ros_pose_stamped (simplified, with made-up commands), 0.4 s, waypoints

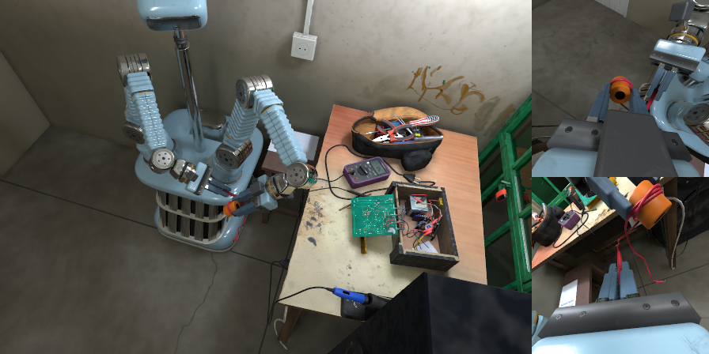R 310 270 779, -9 88 -47, 94 -8 -33, 8. L 378 339 834, 32 -73 -61, -92 -40 0, 37. Camera 864 540 1729, -56 -14 -82, -29 96 4
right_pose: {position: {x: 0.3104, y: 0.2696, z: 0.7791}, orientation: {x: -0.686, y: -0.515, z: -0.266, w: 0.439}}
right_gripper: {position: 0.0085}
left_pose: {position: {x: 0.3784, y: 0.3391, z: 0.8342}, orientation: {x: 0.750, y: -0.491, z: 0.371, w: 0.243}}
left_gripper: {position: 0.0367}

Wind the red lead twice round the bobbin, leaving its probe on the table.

right_pose: {position: {x: 0.2849, y: 0.3693, z: 0.7813}, orientation: {x: -0.627, y: -0.585, z: -0.328, w: 0.395}}
right_gripper: {position: 0.0000}
left_pose: {position: {x: 0.3561, y: 0.4175, z: 0.8348}, orientation: {x: 0.817, y: -0.489, z: 0.259, w: 0.159}}
left_gripper: {position: 0.0271}
